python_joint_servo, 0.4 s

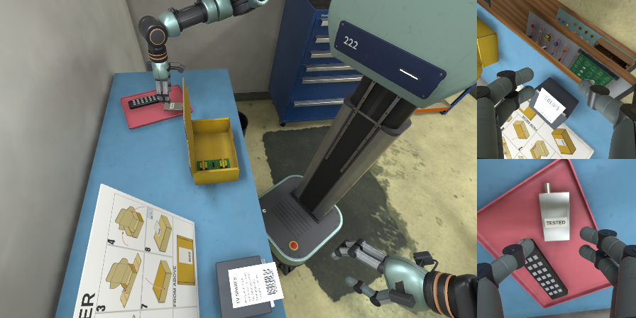R joints -6 59 87 60 -82 -57, 394 -557 75, 0 0 -100, 58 81 0, 51, tips 0 -35 145, 12 34 146, -12 34 146. L joints -18 55 123 79 -70 -72, 370 247 152, 14 -57 -81, 10 82 -56, 50, tips 0 34 146, 12 -33 146, -12 -33 147. Torso joints 783. Base. Camera 638 169 662, -39 -44 -81, -80 60 6
right.servo_j([-0.103, 1.036, 1.510, 1.039, -1.433, -1.002])
right.gripper.move(0.051)
right.move_thumb(0.000, -0.035, 0.145)
right.move_index(0.012, 0.034, 0.146)
right.move_middle(-0.012, 0.034, 0.146)
left.servo_j([-0.306, 0.952, 2.144, 1.386, -1.226, -1.251])
left.gripper.move(0.050)
left.move_thumb(0.000, 0.034, 0.146)
left.move_index(0.012, -0.033, 0.146)
left.move_middle(-0.012, -0.033, 0.147)
torso.move(0.783)
base.move(0.000, 0.000, 0.000)

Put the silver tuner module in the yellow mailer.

right.servo_j([-0.079, 0.957, 1.450, 0.965, -1.419, -1.058])
right.gripper.move(0.052)
left.servo_j([-0.305, 0.951, 2.143, 1.385, -1.227, -1.251])
